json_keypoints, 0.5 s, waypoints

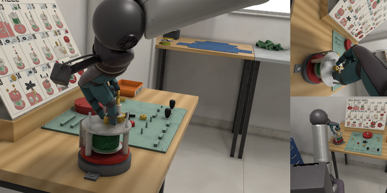R 596 -72 100, -32 -24 -91, 60 -80 0, 10, tips 15 29 124, 15 64 126, 6 43 74, -10 40 66, -21 39 58. Base. Camera 588 554 339, -10 -95 -29, -99 8 8
{"arm": {"points": [634.7, -42.9, 209.2, 586.8, -60.3, 99.6, 604.6, -84.0, 99.6], "thumb": [15.0, 29.2, 124.3], "index": [15.3, 64.2, 125.6], "middle": [6.2, 43.3, 74.3], "ring": [-10.1, 40.4, 65.7], "little": [-21.3, 39.1, 57.9]}, "base": [0.0, 0.0, 0.000]}

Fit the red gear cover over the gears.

{"arm": {"points": [636.8, -57.4, 277.8, 587.2, -72.5, 168.1, 608.5, -100.9, 168.2], "thumb": [15.0, 25.3, 124.3], "index": [15.4, 68.1, 125.6], "middle": [6.1, 43.4, 74.6], "little": [-20.9, 39.1, 59.1]}, "base": [0.0, 0.1, 0.000]}
